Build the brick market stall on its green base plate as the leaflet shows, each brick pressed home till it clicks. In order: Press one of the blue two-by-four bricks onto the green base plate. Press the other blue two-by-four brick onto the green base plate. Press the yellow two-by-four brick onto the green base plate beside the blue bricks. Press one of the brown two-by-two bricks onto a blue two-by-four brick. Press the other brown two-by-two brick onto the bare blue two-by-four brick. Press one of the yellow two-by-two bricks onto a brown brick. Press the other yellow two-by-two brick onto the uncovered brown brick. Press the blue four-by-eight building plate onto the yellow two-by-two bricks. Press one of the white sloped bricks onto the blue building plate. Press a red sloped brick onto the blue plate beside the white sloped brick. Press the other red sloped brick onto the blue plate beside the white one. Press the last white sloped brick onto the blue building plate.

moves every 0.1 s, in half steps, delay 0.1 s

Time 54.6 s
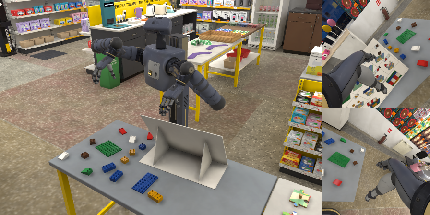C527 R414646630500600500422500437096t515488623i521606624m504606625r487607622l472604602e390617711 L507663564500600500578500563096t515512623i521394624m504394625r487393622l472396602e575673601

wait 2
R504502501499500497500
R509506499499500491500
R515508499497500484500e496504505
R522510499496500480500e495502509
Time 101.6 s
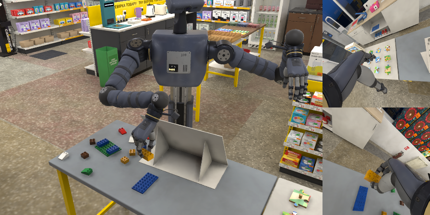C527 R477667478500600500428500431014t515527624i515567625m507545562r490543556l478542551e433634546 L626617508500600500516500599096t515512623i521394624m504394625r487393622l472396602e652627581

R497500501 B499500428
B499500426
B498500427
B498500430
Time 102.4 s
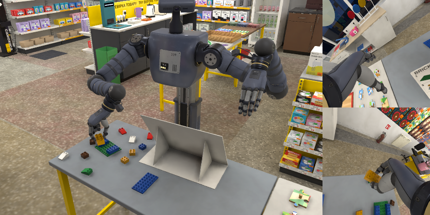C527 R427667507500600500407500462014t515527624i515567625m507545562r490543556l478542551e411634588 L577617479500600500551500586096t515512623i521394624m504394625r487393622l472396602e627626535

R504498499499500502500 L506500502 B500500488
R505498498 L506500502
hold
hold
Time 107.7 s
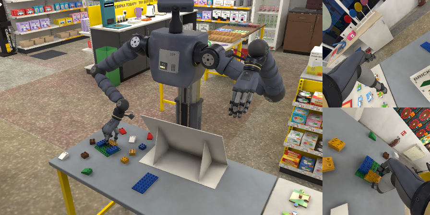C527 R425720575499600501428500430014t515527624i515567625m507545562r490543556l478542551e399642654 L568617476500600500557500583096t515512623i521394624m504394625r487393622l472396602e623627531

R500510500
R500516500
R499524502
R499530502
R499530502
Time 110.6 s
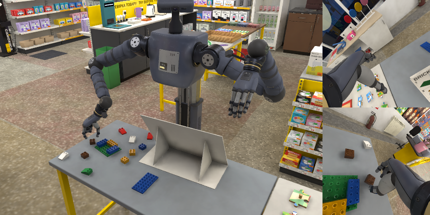C527 R394716585500600500403500475031t515515624i515578626m507544574r490541566l478539560e395632661 L568617476500600500556500583096t515512623i521394624m504394625r487393622l472396602e623627530

hold
R503510499
R500520500t500504500i500495500
R500524500t500505500i500494500
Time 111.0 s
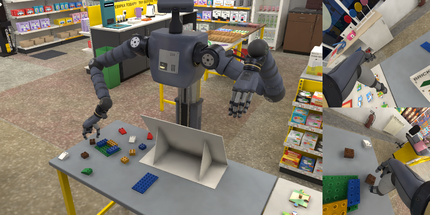C527 R394717585500600500403500475031t515515624i515578626m507544574r490541566l478539560e395633660 L568617476500600500556500583096t515512623i521394624m504394625r487393622l472396602e623627530

R500522500t500505500i500494500
R500518500t500504500i500494500
R500514500t500504500i500493500
R500510500t500504500i500493500
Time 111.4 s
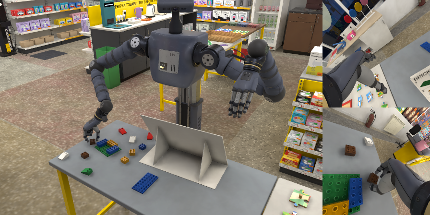C527 R394721585500600500403500475021t515521624i515570626m507544574r490541566l478539560e396636660 L568617476500600500556500583096t515512623i521394624m504394625r487393622l472396602e623627530

Rt500504500i501493500
Rt500501500i500497499
Rt501511497i502487496m500500499r500500499l501500499
Rt502523493i504477491m500500497r500500497l501500497
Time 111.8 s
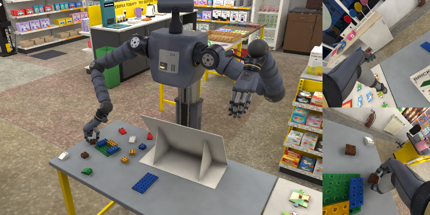C527 R394722585500600500403500475018t515523625i515566626m507544574r490541566l478539560e397636659 L568617476500600500556500583096t515512623i521394624m504394625r487393622l472396602e623627530

Rt503530490i505471488
R500498500m500500497r500500497l501500497
R500492500t503529490m500500497r500500497
R500482500m500500497l501500498e494486500
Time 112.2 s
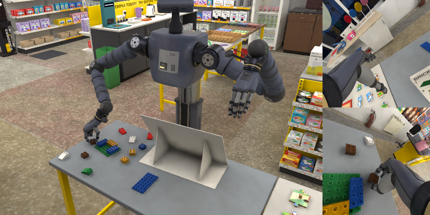C527 R394722585500600500403500475015t515524624i517565625m507544571r490540563l479539557e397636659 L568617476500600500556500583096t515512623i521394624m504394625r487393622l472396602e623627530

R500472500m500500497r500500497l500500498
R500462500
R500456500m500500497r500501497l500500498
R500470500
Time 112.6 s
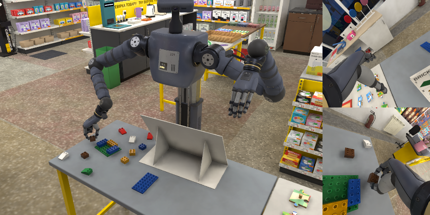C527 R394716585500600500403500475015t515525624i517565625m507544567r490540559l479539554e395633660 L568617476500600500556500583096t515512623i521394624m504394625r487393622l472396602e623627531

Rt504529490m500500497l500501498
Rm500501498r499501499
hold
R501498498
R509488492499496497500t505529490r500501499l500501499
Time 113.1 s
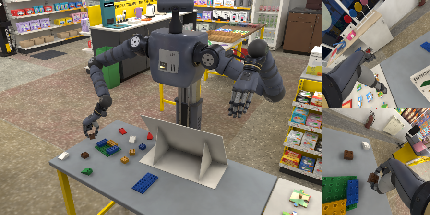C527 R394713585500600500403500475015t515525624i517565625m507545563r490542557l479540552e395631661 L568617476500600500556500583096t515512623i521394624m504394625r487393622l472396602e623627531

R523478482499492496500
R541478467500484494500
R560482453499478491500
R572488444499474489500e498520461
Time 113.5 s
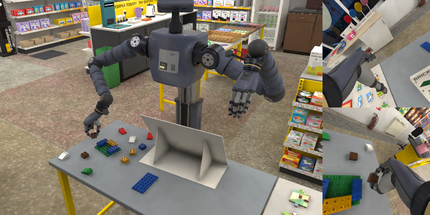C527 R399710581503600500405503469016t516525624i517565625m507545563r490542556l478541551e394632660 L568617476500600500556500583096t515512623i521394624m504394625r487393622l472396602e623627531

R576490439498472489500e501522454
R573496440498472489500e505524455
R567504447498474489500e507524460
R555512457495474490500e506520470
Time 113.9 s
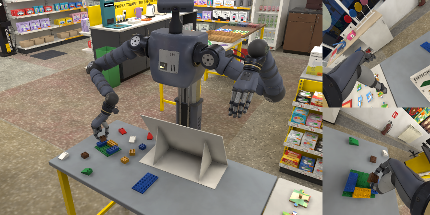C527 R413707570510600500412508453016t517525624i517565625m507545563r490542556l478541551e395636651 L568617476500600500556500583096t515512623i521394624m504394625r487393622l472396602e623627531

R541518467495476490500e505514480
R525520481497482490500
R511520491498488495500
R503514499499492497500
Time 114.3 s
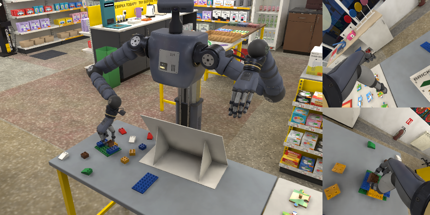C527 R424711561518598500424514437016t517525624i517565625m507545563r490542556l478541551e396640646 L568617476500600500557500583096t515512623i521394624m504394625r487393622l472396602e623627530

R500504500
hold
hold
hold
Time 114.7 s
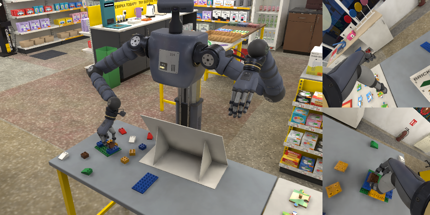C527 R425712561519598501426515434016t517525624i517565625m507545563r490542556l478541551e396640646 L568617476500600500556500583096t515512623i521394624m504394625r487393622l472396602e623627530

R499506502499498502500
R501512503499496502500t505529490r500501500l500501500
R501514503
R502508501500498500500
R504504499
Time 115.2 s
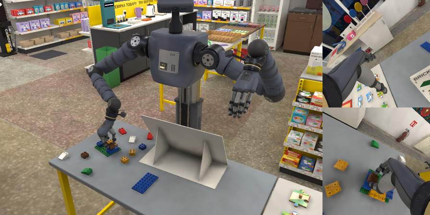C527 R425714562518598501427514433016t518524624i517565625m507545563r490543556l478542551e397641646 L568617476500600500556500583096t515512623i521394624m504394625r487393622l472396602e623627530

R509502499501500503500
R511502499500500513500
R513502500500500523500
R512504502502500526500
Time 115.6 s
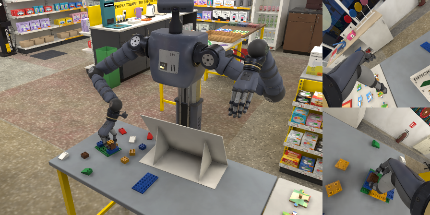C527 R426715561516599501427513433016t519524624i517565625m507545563r490543556l478542551e397642645 L568617476500600500556500583096t515512623i521394624m504394625r487393622l472396602e623627530

R510506501500500523500
R506506500499500515500
hold
hold
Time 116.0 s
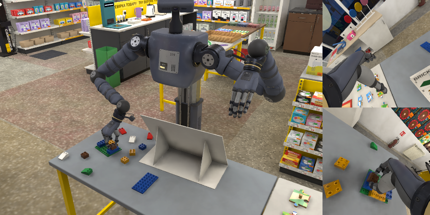C527 R427715561498600501426499433016t519525624i517565625m507545563r490543556l478542551e400647642 L568617476500600500556500583096t515512623i521394624m504394625r487393622l472396602e623627530

R500504500502500501500
R500502500t501529490
R496500499499500489500
R494498500499500478500
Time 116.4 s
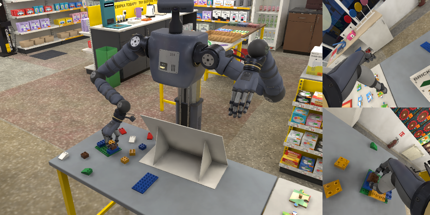C527 R427715561498600501426499433016t518525624i517565625m507545563r490543556l478542551e400647641 L568617476500600500557500583096t515512623i521394624m504394625r487393622l472396602e623627530

R489496502497500472500
R487496502498500470500e482466523
R491494501
R496490499499500497500
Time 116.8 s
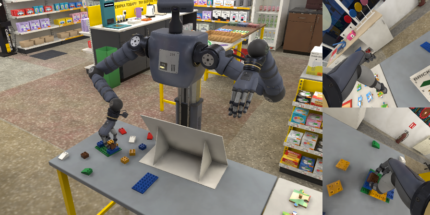C527 R426714561518598500427513433016t518525624i517565625m507545563r490543556l478542551e397642646 L568617476500600500556500583096t515512623i521394624m504394625r487393622l472396602e623627530

R503488499500500506500
R504486499500500513500
R507488504495500513500
R506494508490498511500
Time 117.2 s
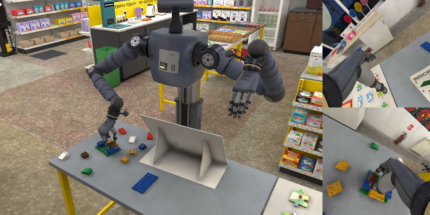C527 R426712561513599500427510432016t518525624i517565625m507545563r490543556l478542551e397641646 L568617476500600500556500583096t515512623i521394624m504394625r487393622l472396602e623627531

R504500512482494515500
R506504513476492519500
R507508511479494518500
R504506506485496514500
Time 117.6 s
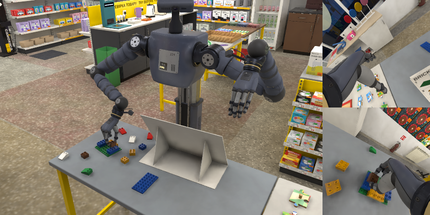C527 R427712563501599486430491430016t518525624i517565625m507545563r490543556l478542551e398643650 L568617476500600500557500583096t515512623i521394624m504394625r487393622l472396602e623627531

hold
hold
hold
hold
R500506500
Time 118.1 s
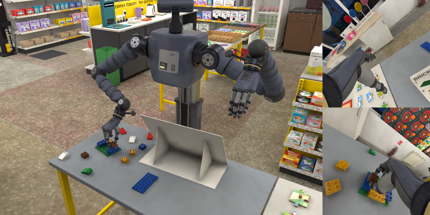C527 R427712563497598482431484429016t518525624i517565625m507545563r490543556l478542551e400644652 L568617476500600500556500583096t515512623i521394624m504394625r487393622l472396602e623627531

R500514500502502501500
R500514500
R500508500
R499502496e498500493
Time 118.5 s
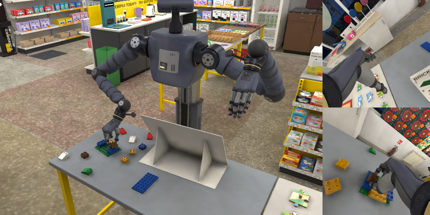C527 R427714563496598482430485430016t518525624i517565625m507545563r490543556l478542551e400645652 L568617476500600500556500583096t515512623i521394624m504394625r487393622l472396602e623627531

R501500492e498500487
R499502489511502499500
R499504489523500500500
R499504489527500501500
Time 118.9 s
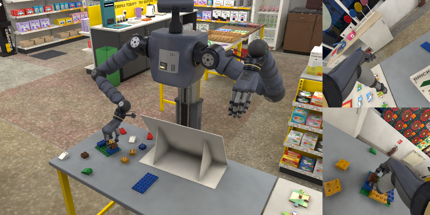C527 R427715562496598483430485430016t518525624i517565625m507545563r490543556l478542551e400646649 L568617476500600500557500583096t515512623i521394624m504394625r487393622l472396602e623627531

R501504490523500500500
R502504494515500499500
hold
hold
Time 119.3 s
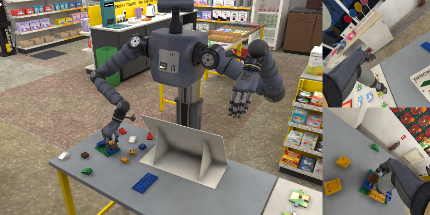C527 R427715561496600501430498429016t518525624i517565625m507545563r490543556l478542551e400646642 L568617476500600500556500583096t515512623i521394624m504394625r487393622l472396602e623627531

R499510502
R499518502
R499524502
R499526502
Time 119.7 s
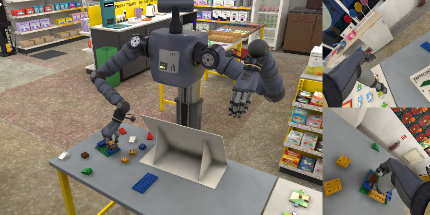C527 R427716561496600502430499428015t518525624i517565625m507545563r490543556l478542551e400647642 L568617476500600500556500583096t515512623i521394624m504394625r487393622l472396602e623627531

R499532502t501528491i503471488
R499536502
R499536504
hold
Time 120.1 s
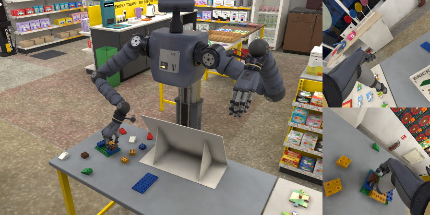C527 R427716560496600501430498429016t516524624i517564625m507545563r490543556l478542551e401647642 L569617477500600500557500582096t515512623i521394624m504394625r487393622l472396602e623627531

hold
R499520504t500515496i501485495
R499506504t500501500i500500501e496496499
R499500504t500498500i500501500
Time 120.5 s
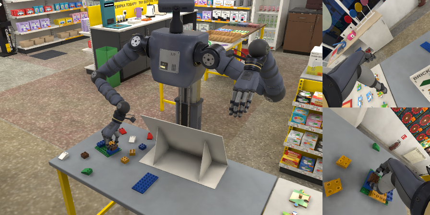C527 R427716560497600501430499429016t516524624i516565625m507545563r490543556l478542551e401647642 L569617477500600500557500582096t515512623i521394624m504394625r487393622l472396602e623627531

R499498504t500498500i501502500
Rt500497500i501503500
R499494502t499493500i500509500m500499503r500499502l500499501
R500486500i499510500m500499506r500498505l501498505
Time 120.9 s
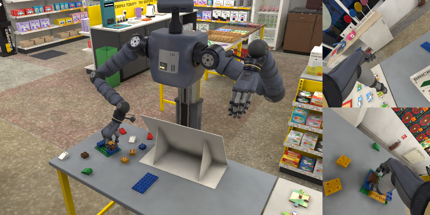C527 R427716561497600502430499428021t516521624i517568626m507545563r490543556l478542551e400646641 L568617476500600500556500583096t515512623i521394624m504394625r487393622l472396602e623627531

R498478499m500498507r500499504l500499503
R492470497m500500506r500497504l501499505
R480464495i499501500m499500505r500498504l501499504
R453468490498498499500
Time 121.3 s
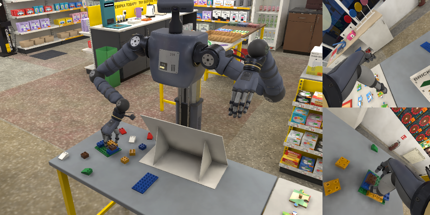C527 R426712561497600502430499428031t515515624i516578626m507543571r490541561l478540555e399645642 L568617476500600500556500583096t515512623i521394624m504394625r487393622l472396602e623627530

R427478484499498497500m500500502r500500502l500500502
R408492479499498497500r500500502
R401506479499498497500l500500501
R405514480499498497500r500501501e485472506
